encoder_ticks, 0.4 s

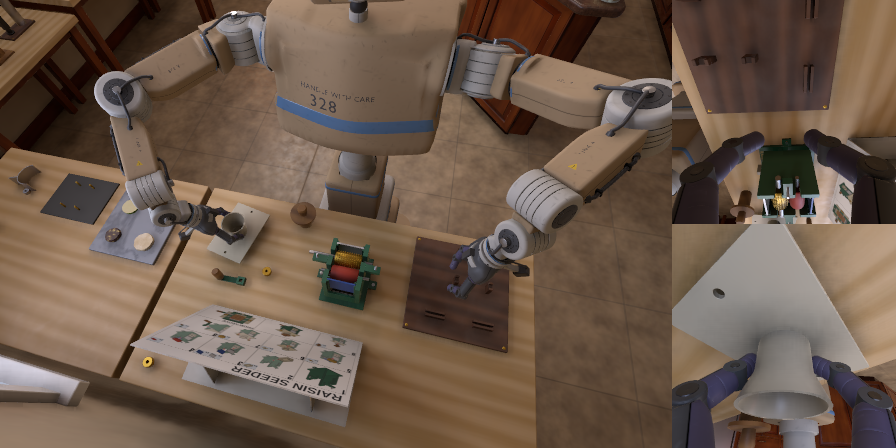R joints 92 42 -123 83 -57 35 -88, 337 -287 33, -33 37 -87, -75 -66 0, 42, tips 0 -30 146, 0 29 146. L joints 120 48 -123 103 -65 25 -35, 395 309 176, 0 -23 -97, 100 1 -1, 35, tips 0 26 146, 0 -26 147. Torso joints 576. Base. Camera 706 153 913, -45 -16 -88, -26 97 -4
3099,2523,644,2996,1396,2441,1043,42,0,-30,146,0,29,146,3419,2598,644,3214,1311,2331,1651,35,0,26,146,0,-26,147,576,0,0,2048

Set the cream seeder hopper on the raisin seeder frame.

3198,2602,756,3181,1327,2378,1311,28,0,-2,136,0,-9,130,3418,2599,644,3214,1312,2331,1651,36,0,27,146,0,-26,147,576,0,0,2048
